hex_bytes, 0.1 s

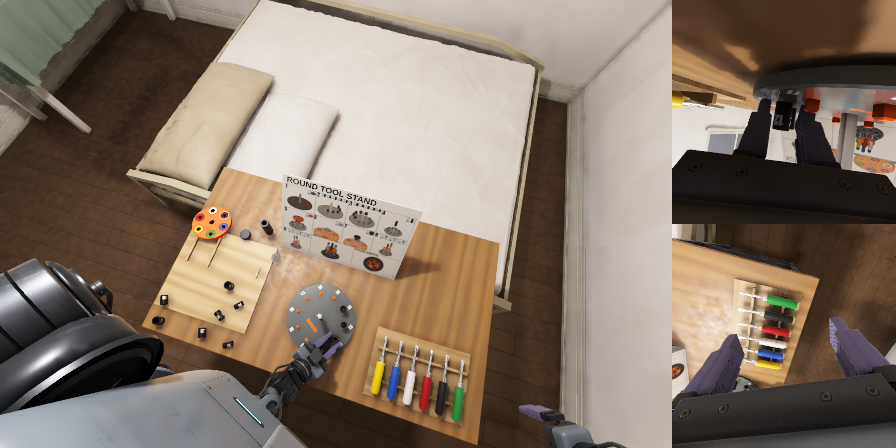R 401 691 -191, 0 100 0, 12 0 -99, 94. L -13 977 -14, 63 55 55, -66 0 75, 29. Base. Camera 1010, 0 93 36, 100 0 0

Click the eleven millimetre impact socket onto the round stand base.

8008008008008008000007EA7FC7F2800800800B06800800800
